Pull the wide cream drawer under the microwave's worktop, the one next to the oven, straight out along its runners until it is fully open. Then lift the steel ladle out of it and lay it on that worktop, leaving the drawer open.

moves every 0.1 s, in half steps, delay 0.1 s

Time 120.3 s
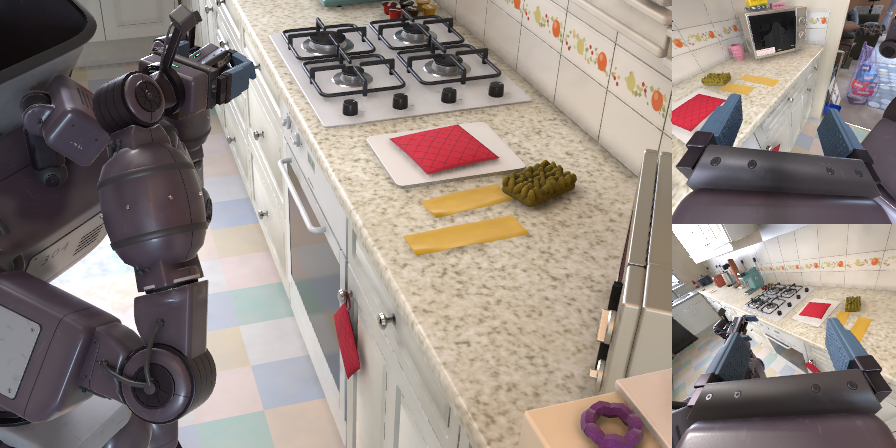C532 R455617545548508588587511452094e447685458 L449665634571507430430525433094e416747656

hold
R502506499 L506502498501500502500e526500497
R504516501501502502497 L514506498500500506495e566498492
R513534503500504506500 L526510495497502513500e566496492
R520554505498506509494 L540514493497502519490e519498501
R524574504499506511500 L553518490497502526500e462496514
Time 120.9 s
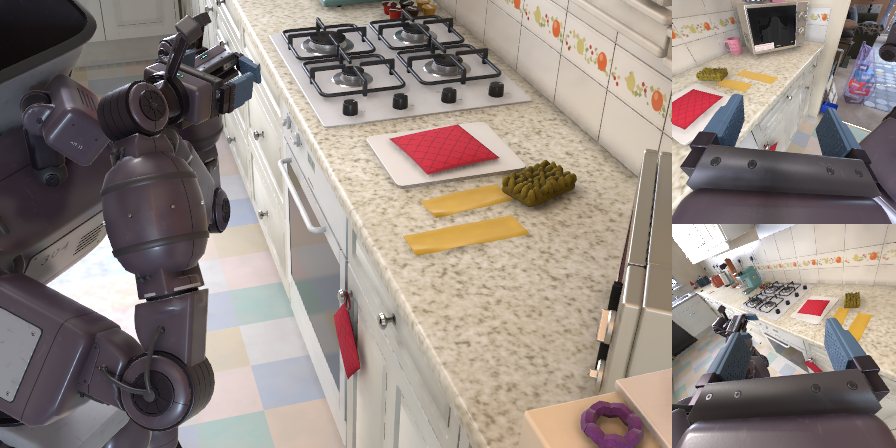C532 R457622545549509587586513450088e446688457 L453666634569511429428520433084e426747655

R528590505499508513497 L564522483494500533494e444490523
R533602506498510515500 L570526477493498535500e465484522
R535606507498512515497 L571526471493498537495e495482520
R535606507500512515500 L569526465493498537500
R533606506500510515497 L565526458495498536494
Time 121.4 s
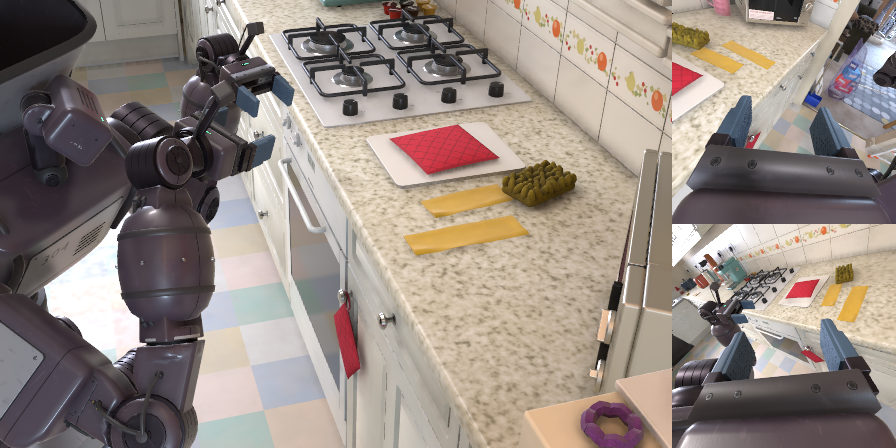C532 R466647547555517582579522442082e440707457 L471672628563528428426494433073e419744659

R533606506500510515500 L564528452496496538500
R533606506499510513497 L560530446496496538494
R533606506501510512500 L554532440496496538500
R532606504501512512497 L551532435497494536495e542472516
R532606504501512512500 L543532437499494534500e543474513
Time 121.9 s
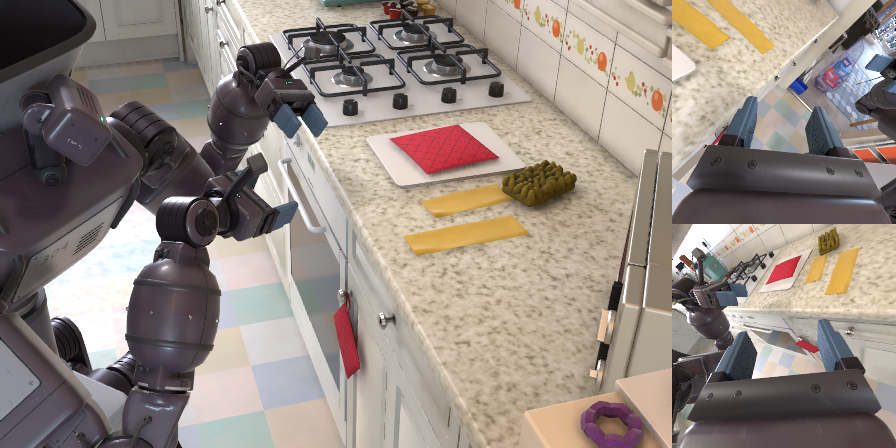C532 R474675549560523577570532436073e428727458 L487680614552546428435466432056e425737666

R530606504501512512500 L532528442500494529500e538476510
R528596503501510510500 L521522455501496520500
R521578503502510508497 L511514470501498512500
R517558502502508506500 L506510484
R511538503501504504500 L502504493501500502500
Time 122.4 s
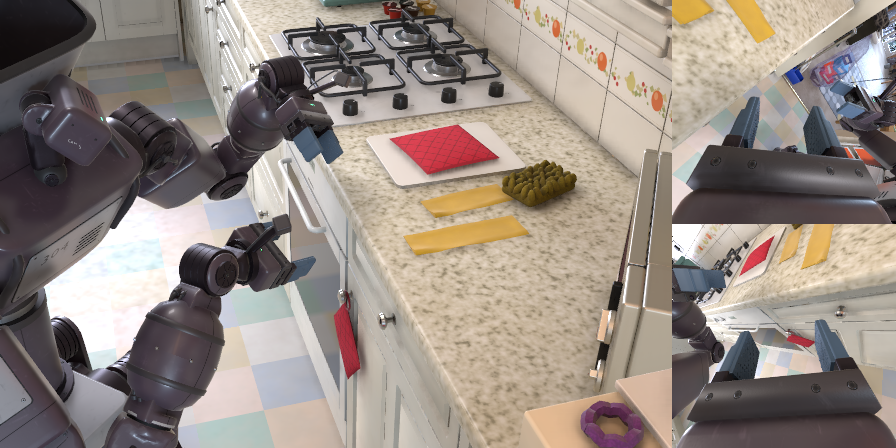C532 R482700550565528571559539430070e415742461 L493686602545556430446455429056e434731668

R506518500
R500508500e498500494
hold
hold
hold
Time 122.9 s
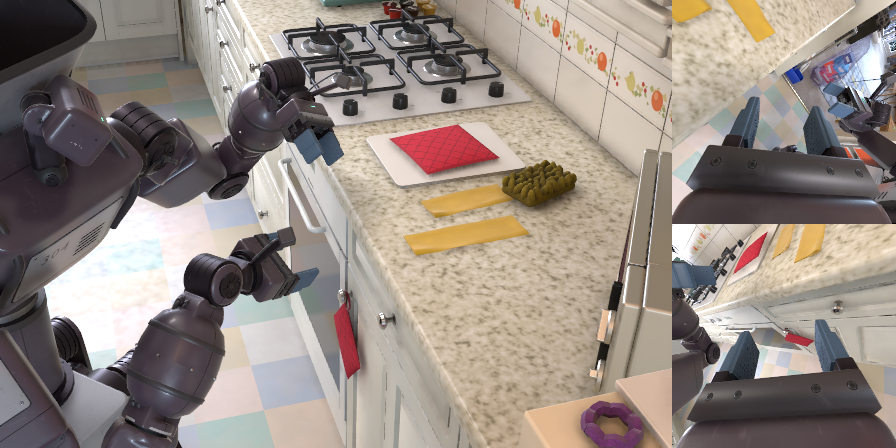C532 R483704550566528570558540429070e412744461 L493687601544556430446455429056e435731668

R500498500
hold
R502498499
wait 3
R498494501e496498507 L500494500
R498478501499500498500e489490520 L499480502498500499500e492478510
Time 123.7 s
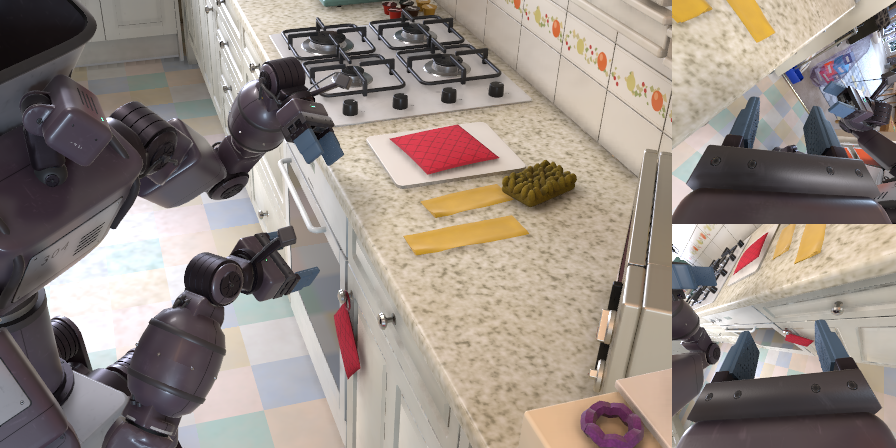C532 R483703550566528570558540429070e413744461 L493687601544556430446455429056e435731668

R497460503e480472526 L495464503e488458516
R497450503498500499500e475454523 L493452504499500498500e488446518
R498444501498500499500e474444519 L496444501499498498500e495438518
R499444498e478442516 L501442502e499434519
R500452500e476444511 L501450502500500500500e498442515
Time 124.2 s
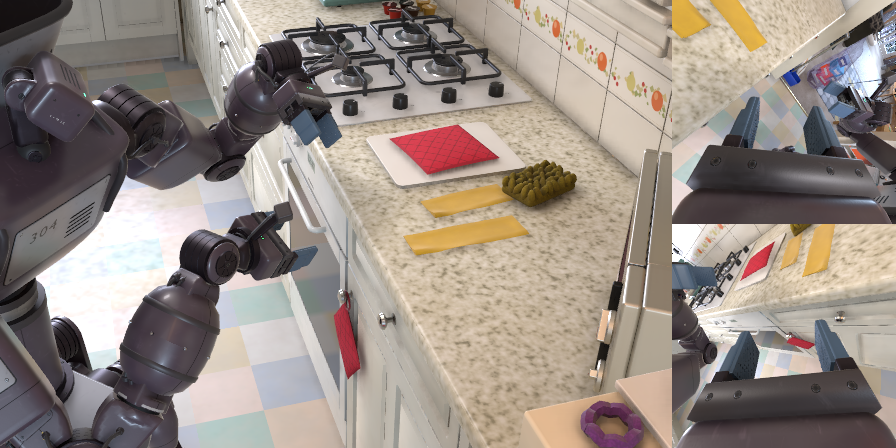C532 R482692550566528570559538429070e409735466 L492676602546554429445455430056e433720672

R500458500e475444507 L500456500e494450510
R500460500e474444505 L500460500e492452508
R500460500e474444505 L500460500e492450508
R500460500e475446507 L500460500e492448510
R499464498e475446507 L502462499e492448510
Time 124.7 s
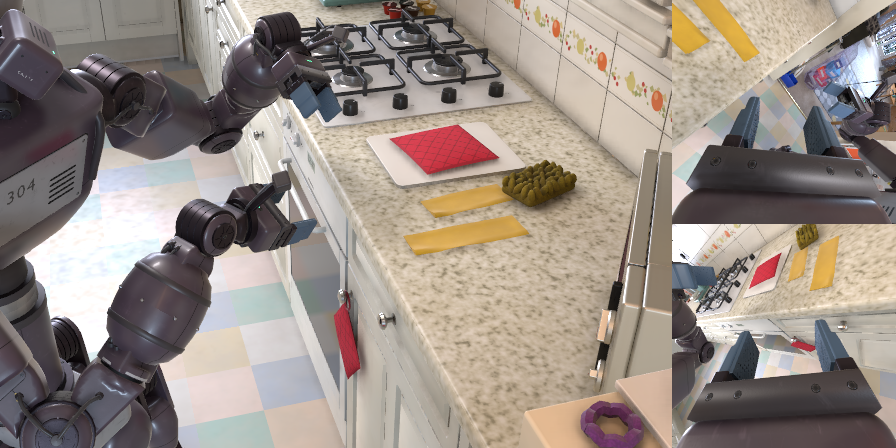C532 R482680550566528570559538429070e402719469 L492663602546554429445455430056e432705675

R501464498e477446506 L502462499501500502500e494448510
R502466499502502501500e477448506 L502464499e494446510
R502466499e479448508 L504466499501500502500e493446512
R502476499501500502500e477454508 L504474499e489450511
R501486498501500502500e478462510 L503484497502500501500e486458510
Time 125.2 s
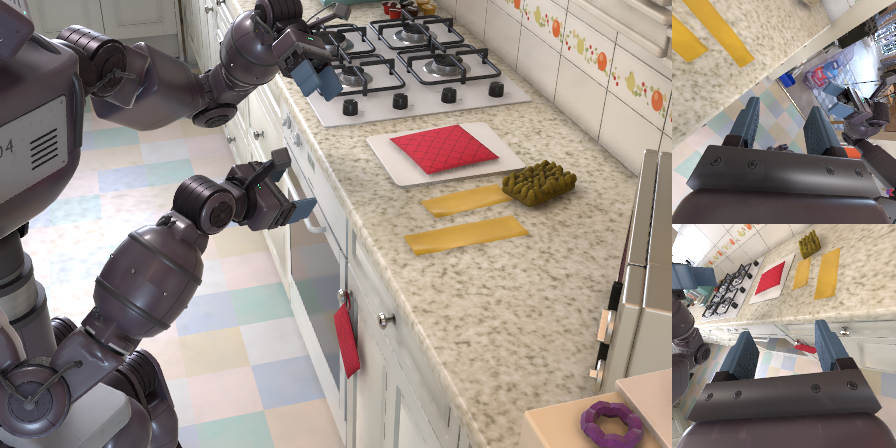C532 R482670550566528570558539429070e396705470 L493653602545555429445454430056e430691678

R501500498501500504500e486484508 L501496498e490476509
L502502499
hold
hold
L496494501500500500500
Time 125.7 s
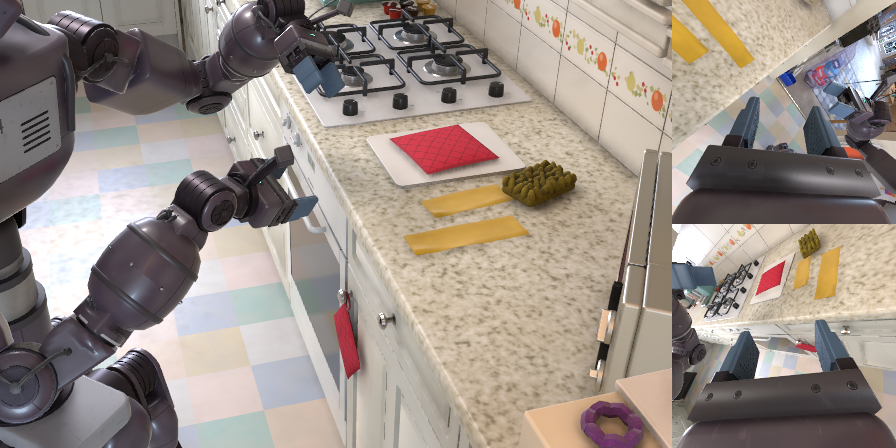C532 R483669549566529570558541429070e393700472 L494652601544556430446455429056e428686679

R500500500 L498500501
R504516499e501520504 L504516499501500502500e498502509
R502536499501500502500e506546507 L504536499e496512516
R502552499e508566506 L504548499501500502500e496524516
R504550499e510568506 L503548497e496532509
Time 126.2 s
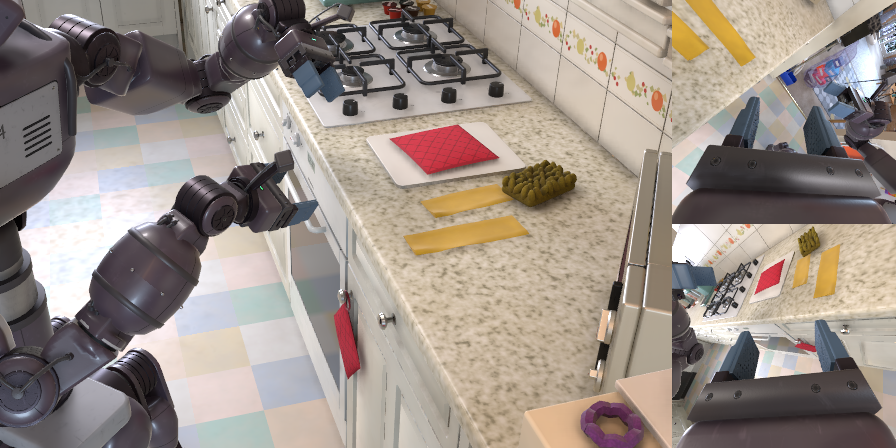C532 R483673550565529570558541429070e393705473 L493656602544557430446454429056e428686681

R500538500e514564507 L499540498e498532507
R497520503e519554507 L495524503e499528504
R497502503499500498500e514530507 L495504503499500496500e499516504
Re507506504 L496494501
L496494501
